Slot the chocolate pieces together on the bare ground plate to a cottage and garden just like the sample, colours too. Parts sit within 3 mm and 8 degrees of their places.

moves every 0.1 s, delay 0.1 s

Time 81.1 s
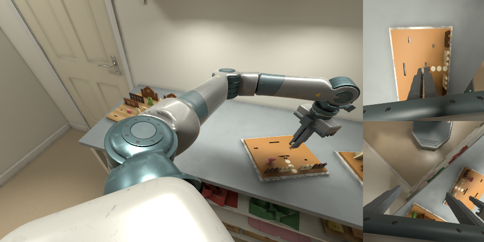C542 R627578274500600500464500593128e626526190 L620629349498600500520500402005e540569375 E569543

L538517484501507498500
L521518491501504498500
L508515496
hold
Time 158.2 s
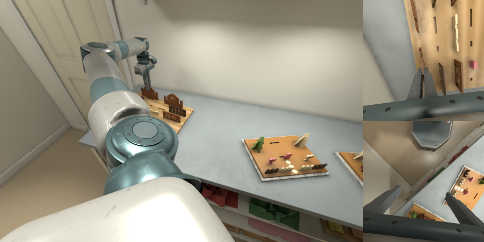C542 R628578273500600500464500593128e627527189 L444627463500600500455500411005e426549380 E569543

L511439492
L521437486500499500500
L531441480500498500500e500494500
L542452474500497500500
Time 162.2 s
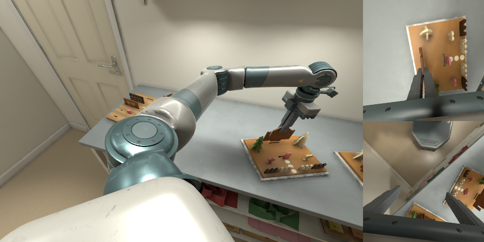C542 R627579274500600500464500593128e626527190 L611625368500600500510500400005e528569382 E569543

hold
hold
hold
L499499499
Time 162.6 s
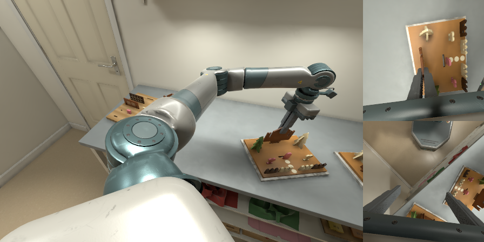C542 R627579274500600500464500593128e626527190 L612625368500600500510500401005e528570382 E569543

L499500499
L499501498
L499503498
L499504498
L499506499
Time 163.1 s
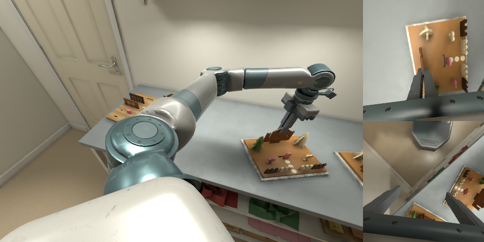C542 R627579274500600500464500593128e626527190 L612626368500600500510500401005e528570382 E569543

L499506499
L499505500
L499504500
L499503499
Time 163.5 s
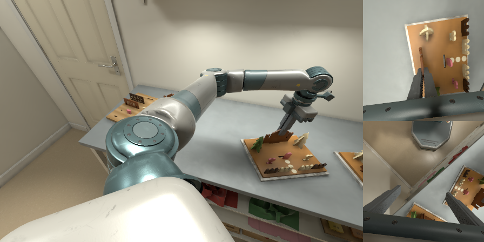C542 R627579274500600500464500593128e626527190 L612628368500600500510500401005e528571382 E569543

L499502499
hold
hold
L499500499500500500513
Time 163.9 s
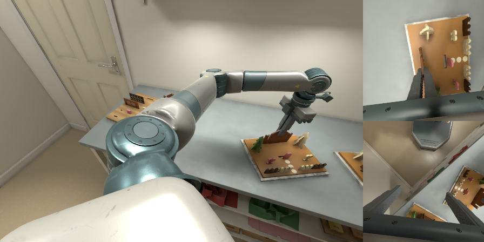C542 R627579274500600500464500593128e626527190 L612630368500600500510500401005e528572382 E569543

hold
hold
hold
L500493498
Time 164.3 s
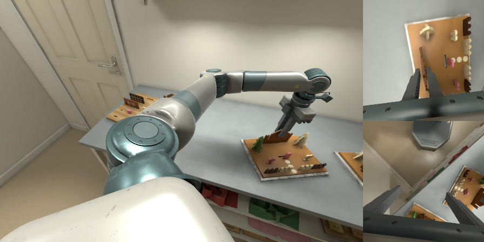C542 R627579274500600500464500593128e626527190 L611630368500600499510499401018e528572382 E569543

L499483498
L497471500
L491460504
L478459511500502500500
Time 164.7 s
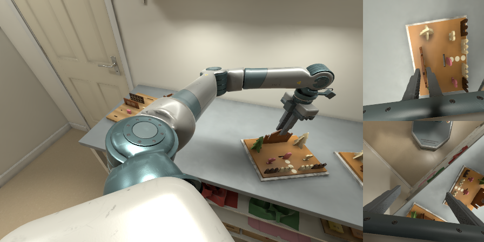C542 R627579274500600500464500593128e626527190 L611624368500600500510500401018e528570382 E569543

L461467520500503500500
L447479529500505500500
L439489534500506500500
L436495536500507500500e440493519
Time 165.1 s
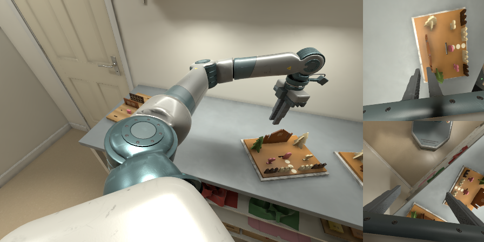C542 R627579274500600500464500593128e626527190 L599615375501600500506500400018e518565387 E569543

L436497536500507501500e439493516
L436497535500508501500e437491513
L436497535500508501500
L435498536500509501500
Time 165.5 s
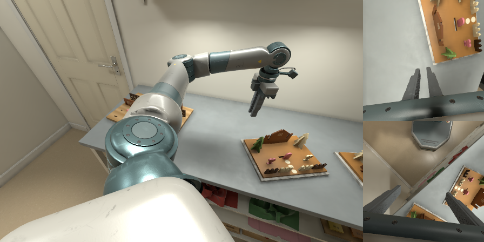C542 R628579274500600500464500593128e626527190 L578614387500600500498500400018e497563393 E569543

L435498536500509501500
L435498536500510500500
L435497536500510500500
L436497536500510500500
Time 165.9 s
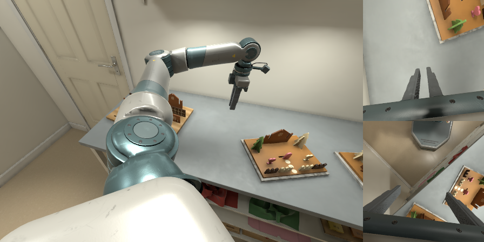C542 R628578274500600500464500593128e626527190 L558614400500600500487500401018e476559395 E569543

L436497535500510501500
L436497536500510501500
L435498536500509501500
L435498536501509500500
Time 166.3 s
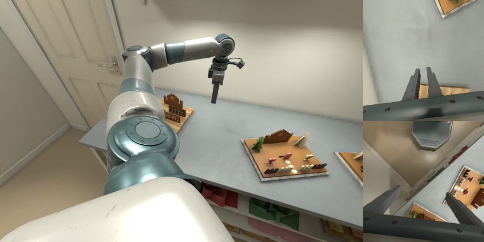C542 R628578273500600500464500593128e627527190 L537613412500600499476499403018e457555392 E569543

L435497536501509500500
L435497536501509500500
L436497536500508500500
L436498536500508500500e469491486
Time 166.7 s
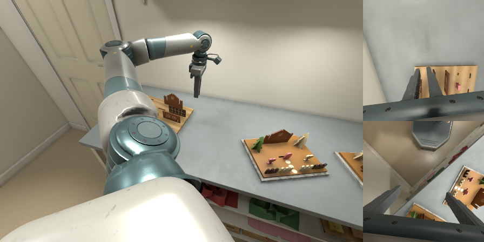C542 R628578273500600500464500593128e627527190 L516613424500600500466500406018e441549387 E569543

L436498536500507500500
L438500534501507500500
L443503532501505501500
L452507526501504501500
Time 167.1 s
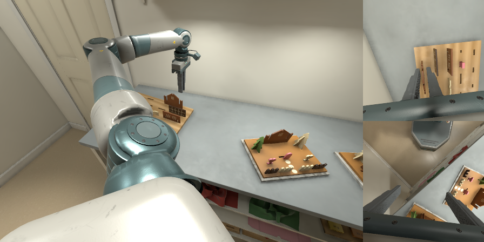C542 R628579273500600500464500593128e627527189 L496613436500600500458500409018e430546382 E569543

L466511518
L478511511501502500500
L489508505
hold
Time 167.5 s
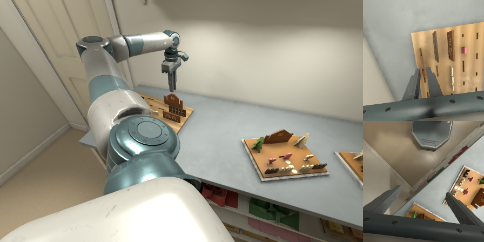C542 R628579273500600500464500593128e627527189 L485617442500600500456500410018e427544380 E569543

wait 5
L500499498
hold
hold
hold
L501507499
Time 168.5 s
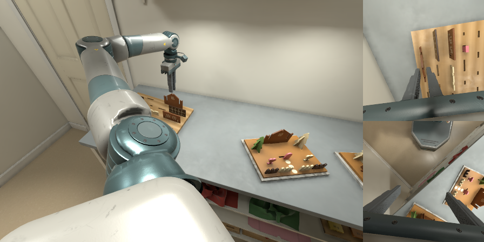C542 R628579273500600500464500593128e627527189 L484617443500600500455500411018e426544380 E569543

L501516500
L502526500
L501530500
L500528499
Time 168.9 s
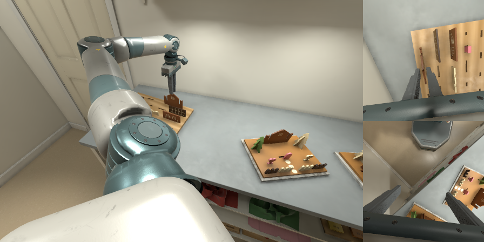C542 R628579273500600500464500593128e627527190 L484622443500600500455500411018e427545380 E569543

L499521499
hold
L499504498
hold
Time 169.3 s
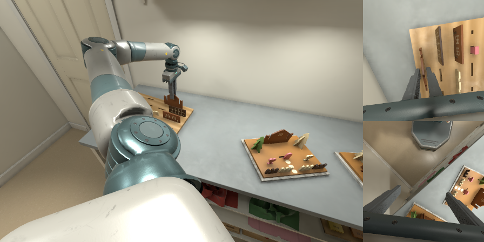C542 R628579273500600500464500593128e627527189 L485630443500600500455500411018e428545381 E569543

hold
hold
L499499499500500500482
hold
